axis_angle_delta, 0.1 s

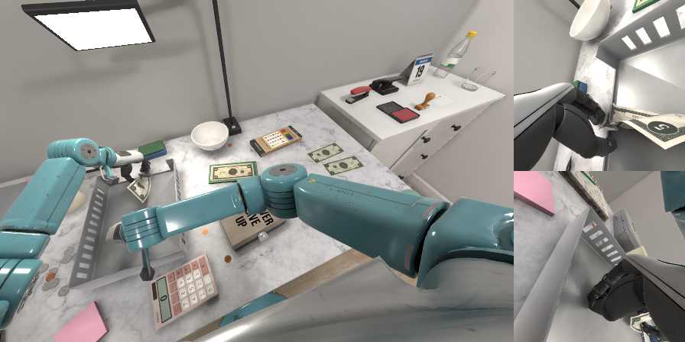R 431 229 19, 28 -2 -96, 35 93 8, 0, tips 14 39 123, 22 48 125, 4 50 125. L 673 248 20, 6 23 -97, -74 67 11, 37, tips 15 -21 125, 21 -75 126, 4 -71 125. Base. Head -20 52. Camera 170 -26 527, 58 -21 -79, -34 -94 0

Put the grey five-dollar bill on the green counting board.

right position: 0.1 -0.1 -0.5; rotation: -0.91 0.37 -0.17 0.4; thumb: 0.2 0.3 0.0; index: 0.0 0.1 0.0; middle: 0.0 0.0 0.0
left position: -0.1 0.0 0.8; rotation: 0.53 0.84 0.14 0.7; gripper: 4.2; thumb: 0.0 0.0 0.0; index: 0.1 -1.0 0.0; middle: 0.0 0.1 0.0
base: 0.0 0.0 0.0
